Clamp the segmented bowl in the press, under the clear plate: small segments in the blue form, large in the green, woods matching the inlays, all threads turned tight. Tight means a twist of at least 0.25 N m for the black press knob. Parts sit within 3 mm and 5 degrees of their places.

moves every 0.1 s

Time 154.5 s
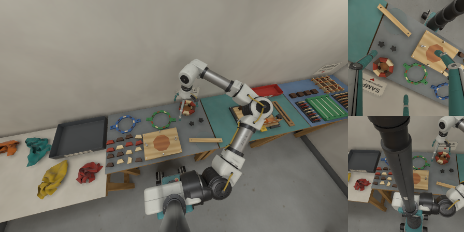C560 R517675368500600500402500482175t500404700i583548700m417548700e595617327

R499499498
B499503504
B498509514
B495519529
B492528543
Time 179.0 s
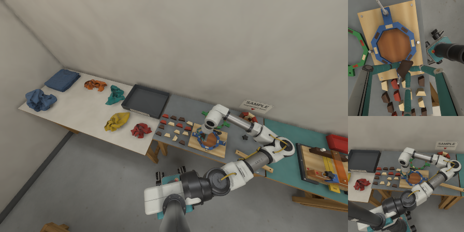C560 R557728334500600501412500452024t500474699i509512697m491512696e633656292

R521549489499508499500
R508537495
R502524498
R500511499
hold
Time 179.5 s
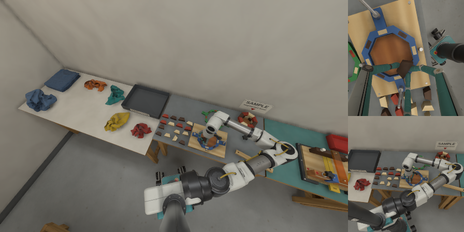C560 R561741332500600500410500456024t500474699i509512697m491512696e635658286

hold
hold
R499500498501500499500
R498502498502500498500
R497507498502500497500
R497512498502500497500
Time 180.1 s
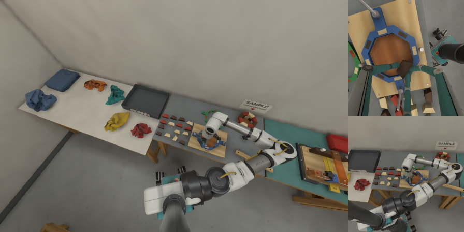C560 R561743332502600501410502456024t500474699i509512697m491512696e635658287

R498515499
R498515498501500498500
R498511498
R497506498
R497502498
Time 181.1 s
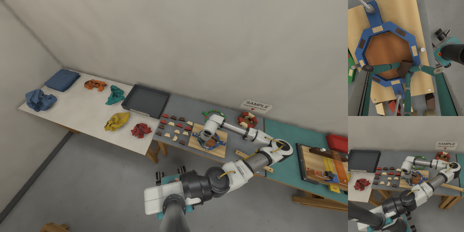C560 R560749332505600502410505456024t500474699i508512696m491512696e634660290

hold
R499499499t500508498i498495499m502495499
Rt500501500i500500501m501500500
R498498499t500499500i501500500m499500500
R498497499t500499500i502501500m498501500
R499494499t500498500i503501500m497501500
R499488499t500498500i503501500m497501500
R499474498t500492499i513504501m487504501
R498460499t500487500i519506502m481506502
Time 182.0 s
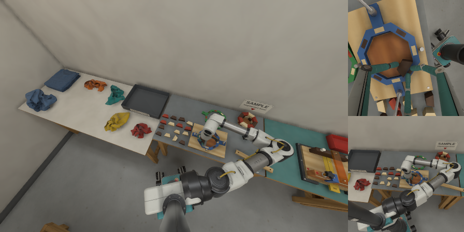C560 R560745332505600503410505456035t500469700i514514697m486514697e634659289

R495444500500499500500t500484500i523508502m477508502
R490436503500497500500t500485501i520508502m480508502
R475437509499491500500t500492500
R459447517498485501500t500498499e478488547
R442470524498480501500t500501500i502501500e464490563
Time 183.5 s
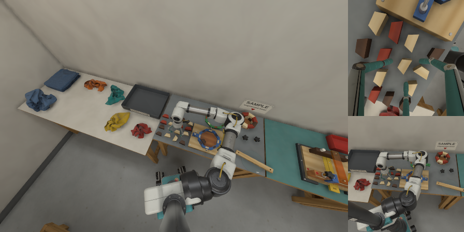C560 R507750355501600500457500410084t500451700i542524700m458524700e592668336

hold
hold
hold
hold
R499507499t500506500i495497500m505497500e501500500
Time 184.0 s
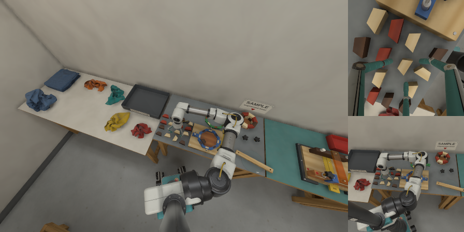C560 R507752356500600500458500409084t500451700i542524700m458524700e592669336

R499515499500501500500t500511500i490494500m510494500
R500515499t500512500i490494500m510494500
Rt500512500i490494500m510494500
Rt500512500i489494500m511494500
R499499498t500512500i489494500m511494500
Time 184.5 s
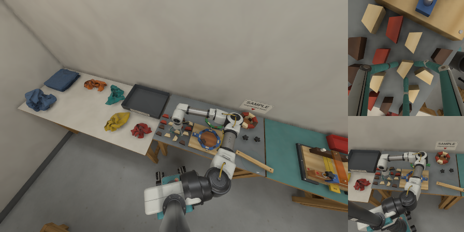C560 R507756356500600500457500410047t500471700i526515700m474515700e592670336

Rt500512500i489493500m511494500
Rt500503499i496497499m504497499
Rt500508497i492494496m508494496
Rt500513495i487490494m512490494
R499496499t500515495m512490495
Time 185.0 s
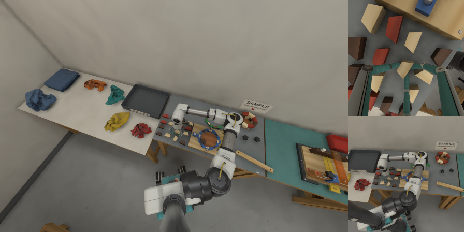C560 R507756355500600500457500410033t500474699i517513698m483513698e592670336

R499490499t500515496i487490496m512490496
R499474499i491490497
R500459499i491490497
R503443497i494490497
R509435494
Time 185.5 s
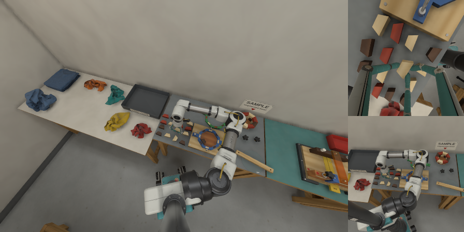C560 R507741355500600500457500410026t500474699i511512697m489512697e593665336

R523431487500499500500
R539434480500498500500i495490497m505490497
R555447473500497500500e553476461
R566463468500496499500
R571480465499496499500
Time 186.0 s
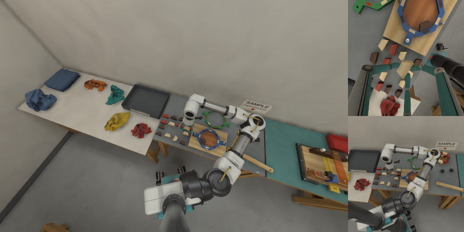C560 R528719346500600501460501408026t500474699i511512697m489512697e610655325

R572492464499496499500
R573504465499497499500i496489497m505489497
R572515465499497499500
R570529466500497499500
R565541468500497499500
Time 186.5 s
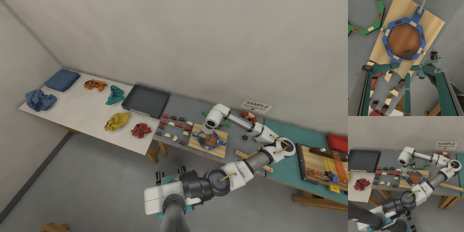C560 R555723333500600500464500407026t500474699i511512697m489512697e633655292

R553548473500497500500i493491497m507491497
R538547480e514500445
R521537489e507501470
R509524495500499499500e503501486
R502511498e501500495
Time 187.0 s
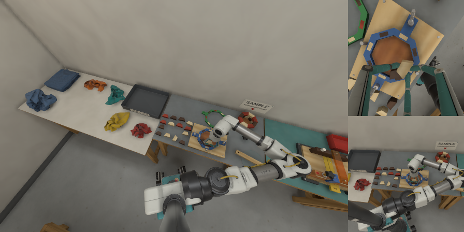C560 R571740326500600500467500405025t500474699i510512697m490512697e639655270

Re501500497
hold
Ri495490497m505490497
R499499499
hold
R499500499501500500500
R498501498502500499500
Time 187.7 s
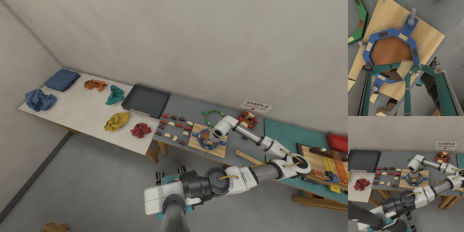C560 R571741326500600501467501405025t500474699i510512697m490512697e639655271

R497504497503500499500
R497509497504500498500
R497513497
R498515498502500499500
R497513498
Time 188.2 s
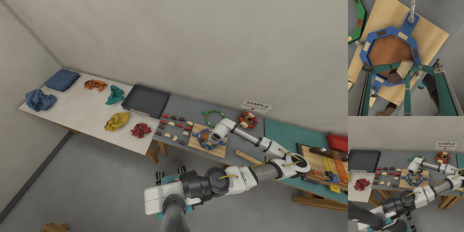C560 R571746325502600504467505406025t500474699i510512697m490512697e639655271

R496508497
R495504496i496489497m505489497
R495501495
R496500496
R497501497i494491497m506491497
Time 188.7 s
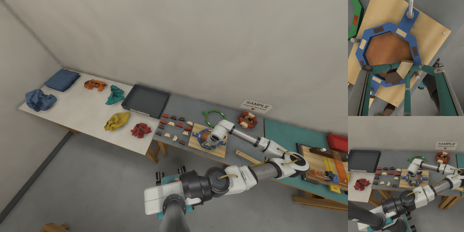C560 R569748324502600505468505406025t500474699i510512697m490512697e639656272

R498501498
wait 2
Rt500508499i497495499m503495499
R498499498t500501500i500500501m500500501
R498498498t500499500i501501500m499501500
R499497498t500499500i502501500m498501500
R499493499t500499500i502501500m497501500
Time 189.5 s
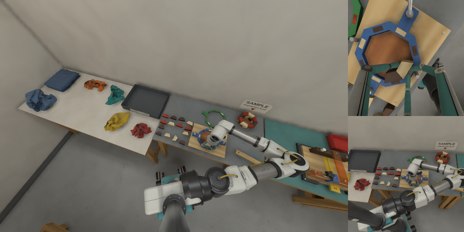C560 R569748324502600505468505406029t500472699i511513697m489513697e639656272

R499486499t500498500i503501500m497501500
R495470499t500491499i513505501m487504501
R489454500500501500500t500486500i520507502m481507502
R472445503499502500500t500483500i523508502m478508502
R455445505499503500500t500486500i518507501m482507501
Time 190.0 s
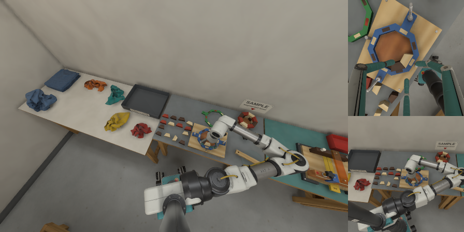C560 R563733325502600505466505406070t500455699i534521699m467521699e638655275

R437460509498503501500t500493500i511504500e476501575
R427477510498504501500t500499500m494502500e462499587
R421497510498504501500i502501500e451502590
R420514510498504501500e443509584
R425532509498504501500e442518571
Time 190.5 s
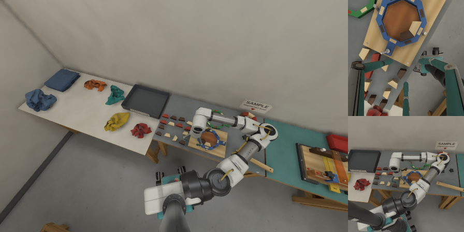C560 R533728329501600502461502408083t500452699i541524699m459524699e622657312

R434545507e448523555
R452551504499502501500e461525535
R470551502
R486541500500501501500
R495528499
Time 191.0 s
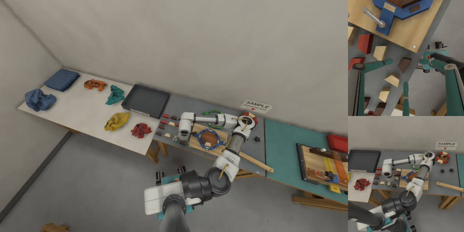C560 R517748331501600500458500409083t500452699i541524699m459524699e605666328

R499514499
R500506499
hold
hold
hold
R499507498t500503500i498498500m502499500
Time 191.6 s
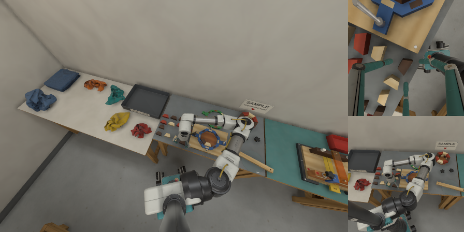C560 R517751331500600500458500409083t500452699i541524699m459524699e605668328

R499515498500501500500t500508500i493496500m507496500
R499514498t500512500i490494500m510494500
Rt500512500i490494500m510494500
Rt500512500i490494500m510494500
R499500498t500512500i490494500m510494500
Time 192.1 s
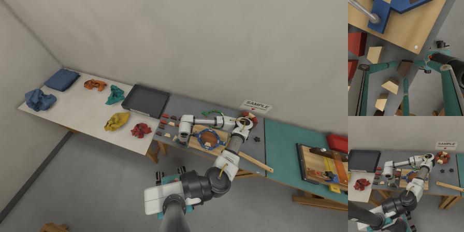C560 R517755331500600500457500410055t500467699i530517699m470517699e604670328

Rt500512500i490494500m510494500
Rt500510500i490494500m510495500
Rt500503499i497497499m504498499
R499498499t500508497i493494497m508494497
R499495499t500514495i488490495m511490495
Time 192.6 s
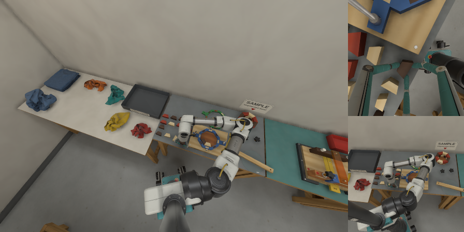C560 R517755331500600500457500410036t500474699i520513699m480513699e604670328

R499488499i489490496m510490496
R499473499t500517495i490489496m509488496
R502458499501499500500t500515496i489490496m511490496
R511445498501495500500e519473489
R525441497500490500500e528469478
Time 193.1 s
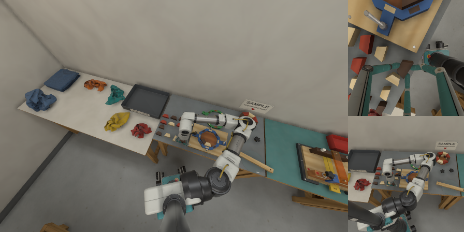C560 R518743331500600501459501409027t500475699i512513697m488512697e607665327

R544450496500482500500i495490497m505490497
R560464495500476500500
R573480494500471499500i496489497m504489497
R578491493500469499500
R580497493499468499500
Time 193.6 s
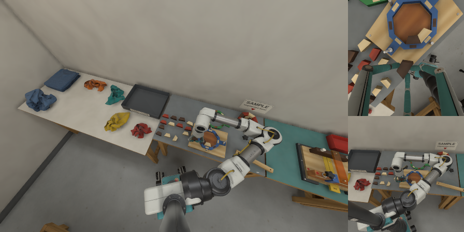C560 R544729329500600501492501400027t500475699i511512697m488512697e628657303

R579499494500468499500i497488497m504488497
R577499494500469499500
R572501494500470499500
R558510495500476499500i493491497m507491497e513496436
R541521497500482499500e507499457
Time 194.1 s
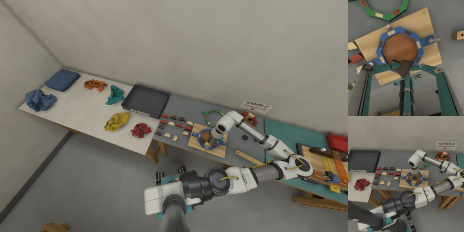C560 R573730328499600500532500405026t500474699i512512697m488512697e640654267

R522530498
R510531499
R502522498
R500511498501499500500
R499502499
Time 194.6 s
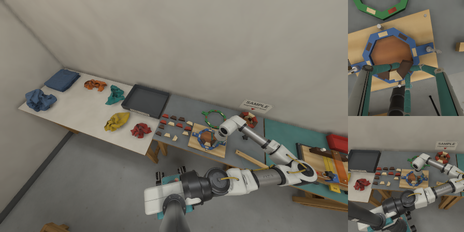C560 R581741327500600500543500410026t500474699i511512697m489512697e640654263

hold
hold
R498500499501500501500
R499502498502500501500
R499507497503500502500
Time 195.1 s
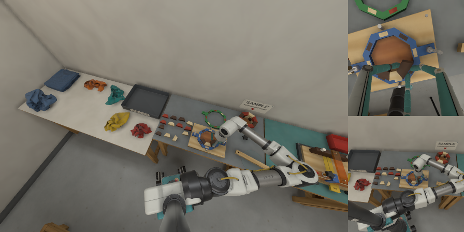C560 R581742327499600502544502410026t500474699i511512697m489512697e640654261

R499511497503500502500
R499514498
R499515498502500501500
R499511496
R499506494
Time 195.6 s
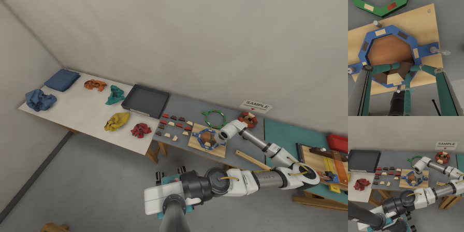C560 R581748326497600505544505410026t500474699i511512697m489512697e640654259

R499502493
R499500494
R499501496
hold
R499501498
